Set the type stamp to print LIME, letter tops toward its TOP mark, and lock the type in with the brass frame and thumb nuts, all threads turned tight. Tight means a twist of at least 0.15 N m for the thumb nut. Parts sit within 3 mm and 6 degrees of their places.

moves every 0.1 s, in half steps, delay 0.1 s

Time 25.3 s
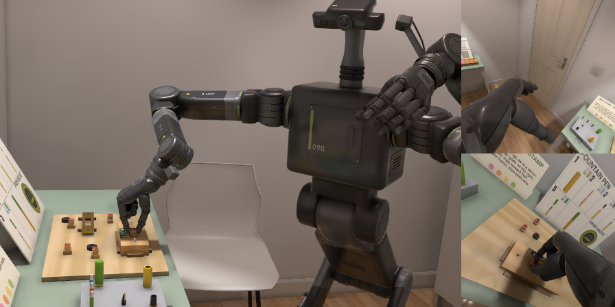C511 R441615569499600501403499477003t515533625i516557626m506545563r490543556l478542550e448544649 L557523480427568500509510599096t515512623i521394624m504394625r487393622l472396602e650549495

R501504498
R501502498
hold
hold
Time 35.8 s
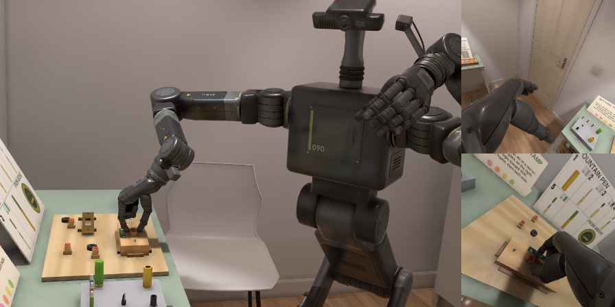C511 R440615573499600502403500476008t515530624i515563625m506544571r490541562l478540557e449545653 L557523480427568500509510599096t515512623i521394624m504394625r487393622l472396602e650549495

R458460522500502500500t501496500i500503500m500500502r500500502l500500501
R424476538r500500502e513480547
R397488552498504499500t500497500m500500502
R375496563497506500500r500500501l501499501
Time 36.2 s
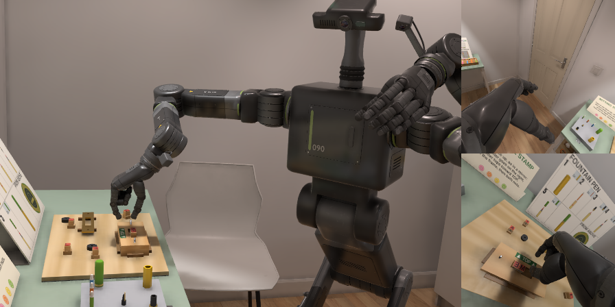C511 R433608576499600502403500477012t515527624i515566625m506544573r490541564l478540559e451542659 L557523480427568500509510599096t515512623i521394624m504394625r487393622l472396602e650549495

R369498568497506500500r500499501
R370498566497506500500
R382502561
R406512547
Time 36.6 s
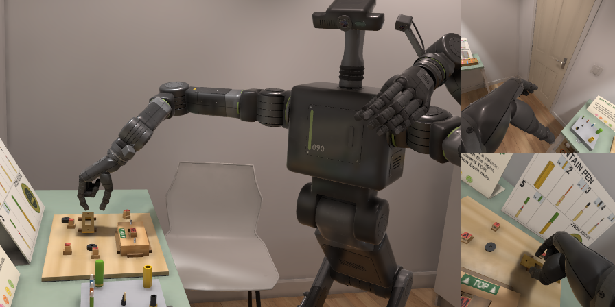C511 R408607588500600501402500480014t515526624i515567625m506544574r490540566l479539560e454541667 L557523480427568500509510599096t515512623i521394624m504394625r487393622l472396602e650549495

R434522533499502502500
R468530517
R491532505
R501522498
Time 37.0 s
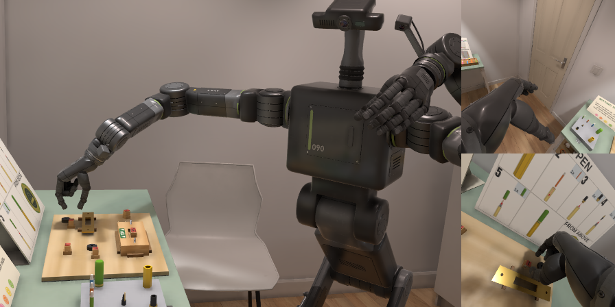C511 R394611595500600500402500482014t515526624i515567625m506544574r490540566l479539560e454542668 L557523480427568500509510599096t515512623i521394624m504394625r487393622l472396602e650549495

hold
hold
hold
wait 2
R503496500
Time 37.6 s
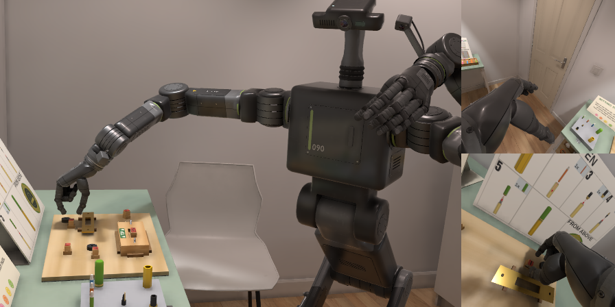C511 R394614595500600500402500482014t515526624i515567625m506544574r490540566l479539560e454542667 L557523480427568500509510599096t515512623i521394624m504394625r487393622l472396602e650549495

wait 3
R502512501500498500500
R502526501500496500500
R502530501
R501522498
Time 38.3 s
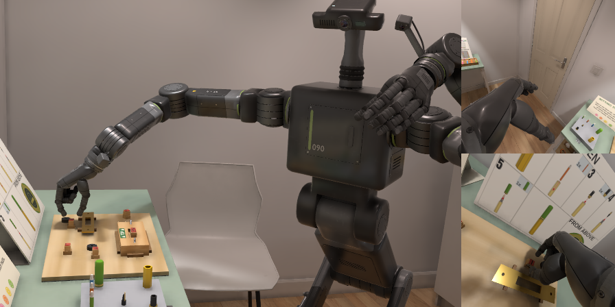C511 R394617595500600500402500481014t515526624i515567625m506544574r490540566l479539560e453543667 L557523480427568500509510599096t515512623i521394624m504394625r487393622l472396602e650549495

R501512498
R502508501t500502500i500499500
R502502501t500504500i500496500
hold
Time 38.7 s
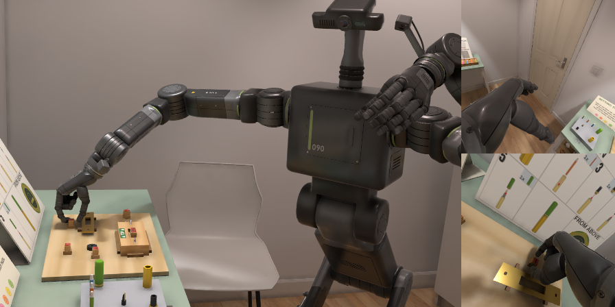C511 R394620595500600500402500480013t515527624i515567625m506544574r490540566l479539560e453544666 L557523480427568500509510599096t515512623i521394624m504394625r487393622l472396602e650549495

Rt500504500i500496500
Rt500503500i500496500
Rt500503500i500496500
Rt500503500i500496500
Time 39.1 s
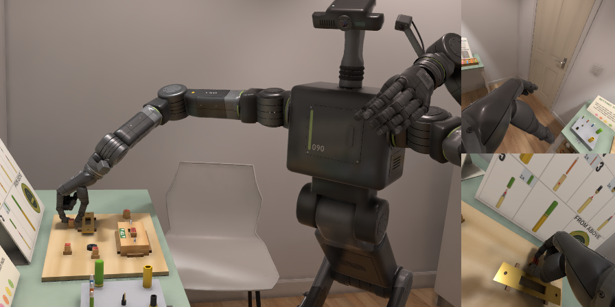C511 R394621595500600500402500480006t515532624i516562625m506544574r490540566l479539560e453544666 L557523480427568500509510599096t515512623i521394624m504394625r487393622l472396602e650549495

Rt500503500i501496500
Rt500501499i500498499
Rt501505498i501494497m500500498r500500498l500501498
Rt501508498i501492497m500500497r500500497l501500497
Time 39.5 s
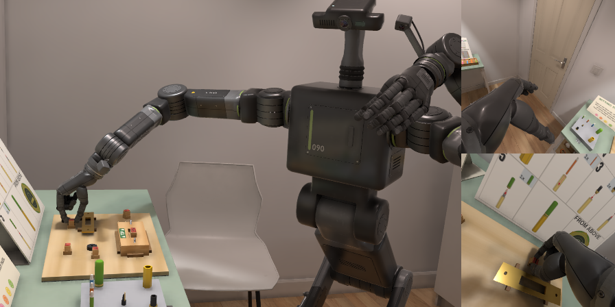C511 R394621595500600500402500480004t515533624i516559626m506544574r490540566l479539560e453544666 L557523480427568500509510599096t515512623i521394624m504394625r487393622l472396602e650549495

R503492500i501493498m500500497l501500497
R503484500m500500497r500500497l501500497
R503466500m500500497r500500497
R503452500m500500497l500500498
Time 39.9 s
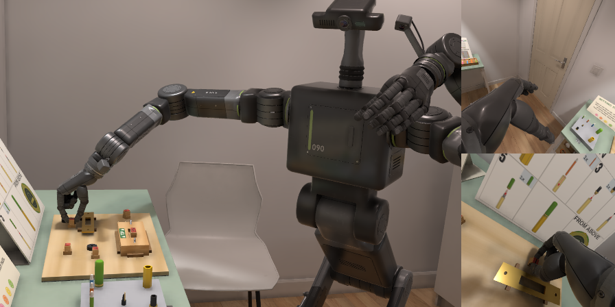C511 R394620595500600500402500480002t515534624i516558625m506544571r490540562l479539557e453543666 L557523480427568500509510599096t515512623i521394624m504394625r487393622l472396602e650549495

R515442494501498498500m500500497r500501497l500500498
R534444487501498496500
R564458473502496494500m500500497r500501497l500501498
R590476463502496491500
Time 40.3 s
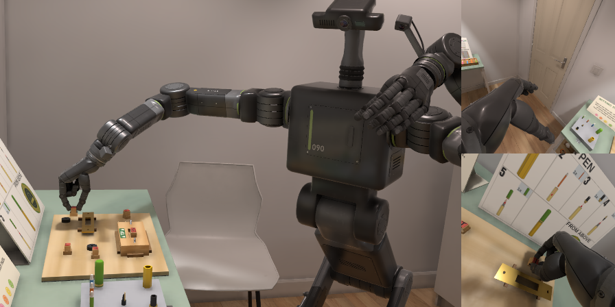C511 R396610594501600500402501479003t515534624i516558625m506544567r490541559l479539554e454542668 L557523480427568500509510599096t515512623i521394624m504394625r487393622l472396602e650549495

R614490454503494490500m500500497r500501498l500501498e495494491
R627496450503494487500e491492482
R630498447503494487500
R622500450503496487500m500501498r500501499l500501499
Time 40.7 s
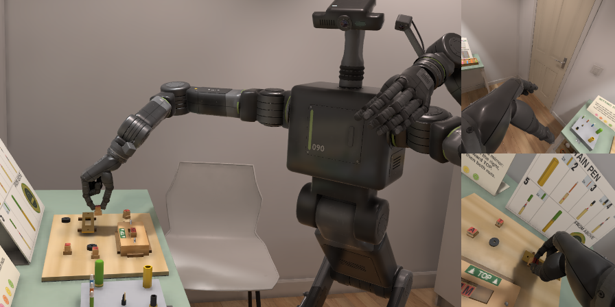C511 R416607586507600502403507476003t515534624i516558625m506545564r490542557l478540552e454541668 L557523480427568500509510599096t515512623i521394624m504394625r487393622l472396602e650549495

R598506459
R573512472502498494500
R538520485
R515524494
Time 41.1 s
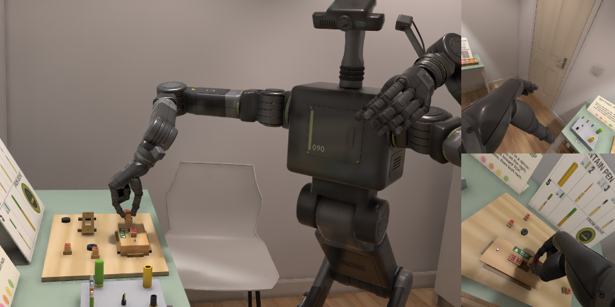C511 R436608579512599504404513474003t515534624i516558625m506546562r490542556l478541551e452541662 L557523480427568500509510599096t515512623i521394624m504394625r487393622l472396602e650549495

R503520500
hold
hold
hold
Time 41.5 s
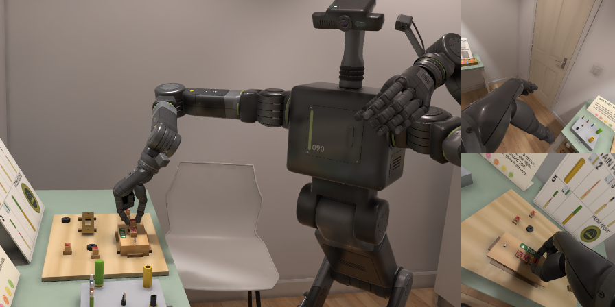C511 R438612578513599504404514474003t515534624i516558625m506546562r490542556l478541551e451542660 L557523480427568500509510599096t515512623i521394624m504394625r487393622l472396602e650549495

R500500497501500498500
R498504496503502497500
R499508494
R501508498
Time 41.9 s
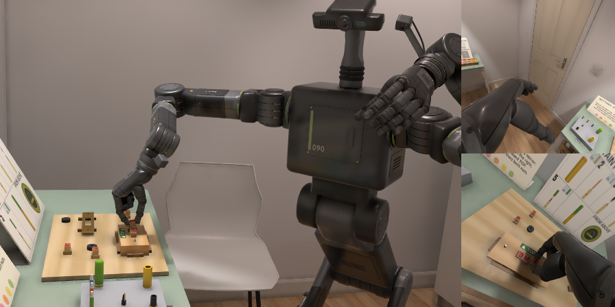C511 R438613577514599505404515475003t515534624i516558625m506546562r490542556l478541551e451542659 L557523480427568500509510599096t515512623i521394624m504394625r487393622l472396602e650549495

R500504500
R497500500
R499500502498500506500
R504502501496500515500
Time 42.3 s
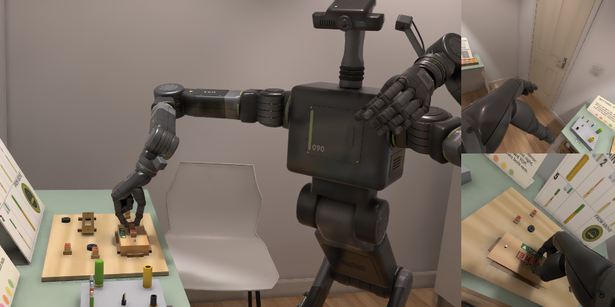C511 R438614577514599505404515475003t515534624i516558625m506546562r490542556l478541551e450543658 L557523480427568500509510599096t515512623i521394624m504394625r487393622l472396602e650549495

R510506503495500519500
R510506503495500519500
R507506501497500513500
R505506497
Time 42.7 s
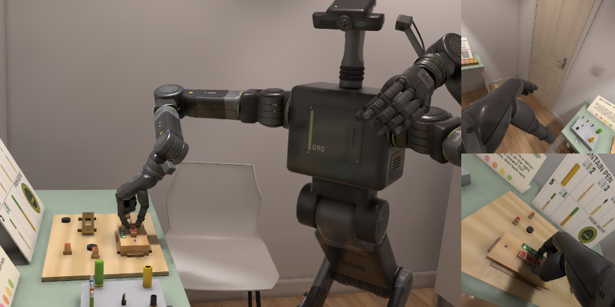C511 R439615577503600501403503475003t515534624i516558625m506546562r490542556l478541551e451543659 L557523480427568500509510599096t515512623i521394624m504394625r487393622l472396602e650549495

R504504495
R501502498
hold
hold
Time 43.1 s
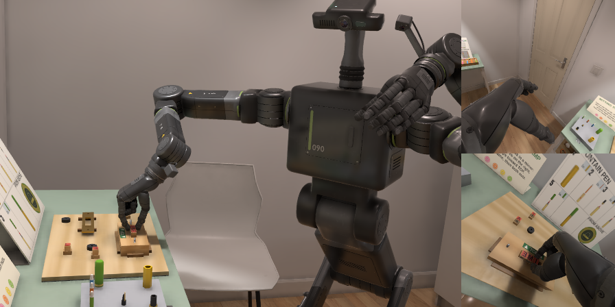C511 R439616577502600501403502475003t515534624i516559625m506546562r490542556l478541551e450544658 L557523480427568500509510599096t515512623i521394624m504394625r487393622l472396602e650549495

hold
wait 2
R502500501
hold
hold
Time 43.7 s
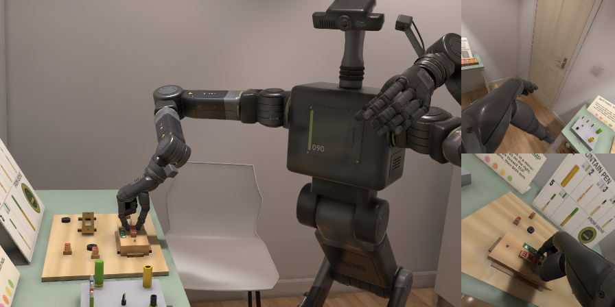C511 R439616577502600501403502475003t515534624i516559625m506546562r490542556l478541551e450544658 L557523480427568500509510599096t515512623i521394624m504394625r487393622l472396602e650549495

hold
Rt500504499i500497499
Rt500499500i500499500
Ri500501500
R500498500t500498500i500501500
Rt500498500i500502500
Rt500498500
Rm500500501r500500501
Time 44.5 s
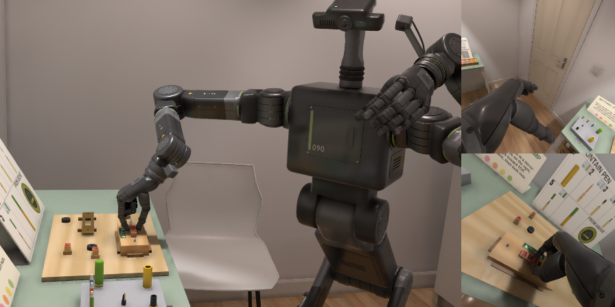C511 R439616577502600501403502475006t515532624i516561625m506546562r490542556l478541551e451544658 L557523480427568500509510599096t515512623i521394624m504394625r487393622l472396602e650549495

Ri499502500m500500502r500498503l500499501
R502488501m500499504r500498506l501498505
R502470501t500499500m500498508r500499504
R498456509500492500500m500499504
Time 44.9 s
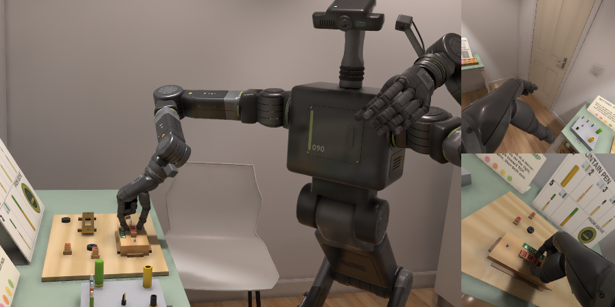C511 R439615577502600501403502475008t515531624i515563625m507545565r490540560l478540554e451544658 L557523480427568500509510599096t515512623i521394624m504394625r487393622l472396602e650549495

R494456523500476500500m500498505r500500502l500500502
R490466544500452500500t500496500i500504500m500499504
R485480563499430502500r500500502l500500502
R482490568497420500500r500500502
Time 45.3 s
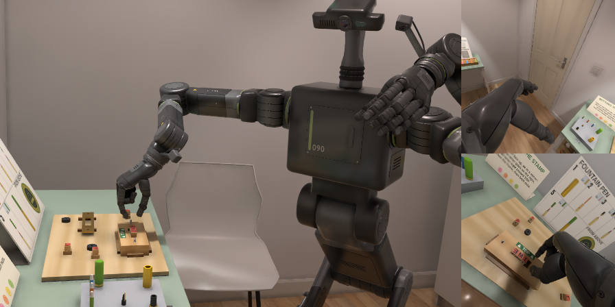C511 R438608582502600502411502455011t515528624i515566625m507542572r490540563l478539557e454542667 L557523480427568500509510599096t515512623i521394624m504394625r487393622l472396602e650549495

R485496563498424499500m500501501r500500502l500500502
R488498552498430499500r500500502
R487498547499432502500
R487498544499434502500r500500501l501500501e531500538
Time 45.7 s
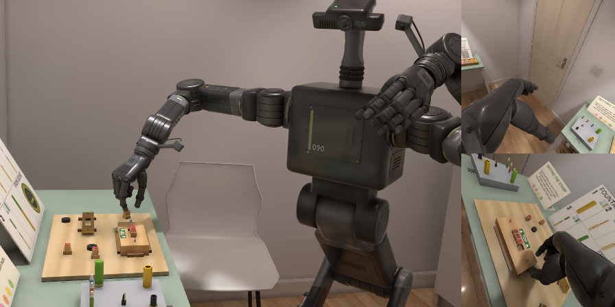C511 R435608594501600502443502418014t515526624i515568626m507543574r490540565l478539559e465539686 L557523481427568500509510599096t515512623i521394624m504394625r487393622l472396602e650549495

R486498543499436502500
R488498542498436499500
R489500545500434500500
R489498548500428500500
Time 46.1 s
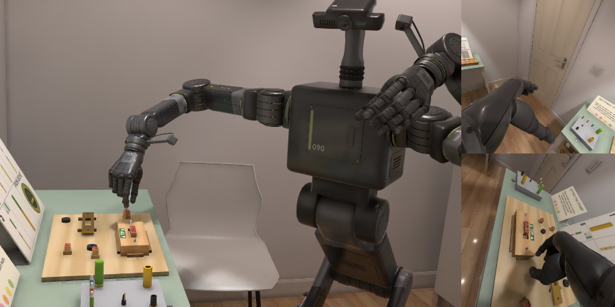C511 R432607602500600501482501402014t515526624i515568626m507543574r490540566l479539560e469539691 L557523481427568500509510599096t515512623i521394624m504394625r487393622l472396602e650549495

R486498551498424499500
R484498557498418499500
R482502568498414499500
R485512565500422500500
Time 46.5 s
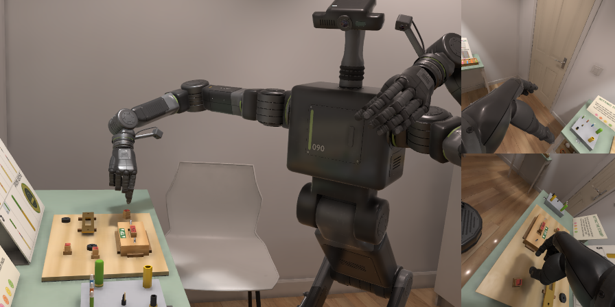C511 R429607613500600500532500405014t515526624i515568626m507543574r490540566l479539560e468540690 L557523481427568500509510599096t515512623i521394624m504394625r487393622l472396602e650549495

R488522552500438500500
R492530532500462500500
R497532513
R500524503503496500500
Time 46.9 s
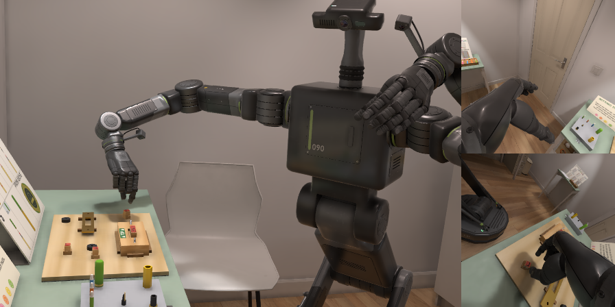C511 R426612622500600499564499423014t515526624i515568626m507543574r490540566l479539560e464540685 L557523481427568500509510599096t515512623i521394624m504394625r487393622l472396602e650549495

R501512498
hold
hold
hold
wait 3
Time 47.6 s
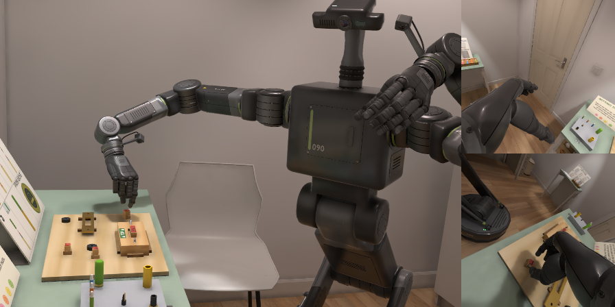C511 R426615622500600500564500423014t515526624i515568626m507543574r490540566l479539560e463540684 L557523481427568500509510599096t515512623i521394624m504394625r487393622l472396602e650549495

hold
R503512497
R504526495500502500500
R503530497
R501522498
R501512498
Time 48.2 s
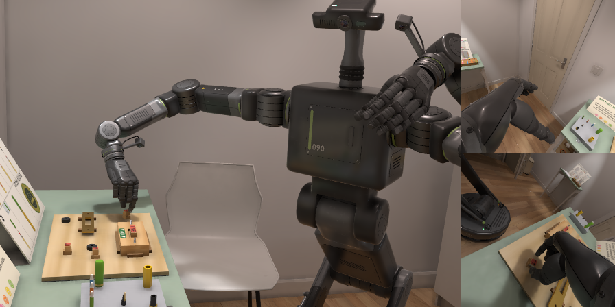C511 R426618622500600500563500423014t515526624i515568626m507543574r490540566l479539560e462540682 L557523481427568500509510599096t515512623i521394624m504394625r487393622l472396602e650549495

R501508498t500502500i500497500
Rt500504500i500495500
Rt500504500i500495500
Rt500504500i500494500
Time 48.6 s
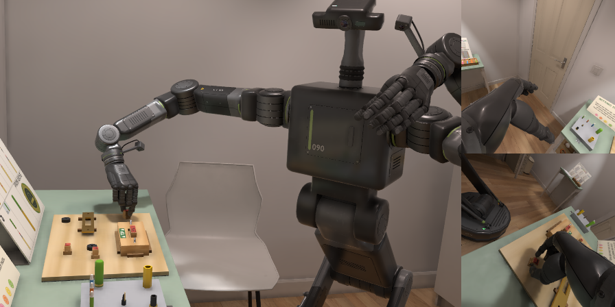C511 R426621622500600500563500423011t515528624i515565626m507543574r490540566l479539560e462541682 L557523481427568500509510599096t515512623i521394624m504394625r487393622l472396602e650549495

Rt500503500i500494500
Rt500503500i501494500
Rt500504500i501494500
Rt500501500i500497499
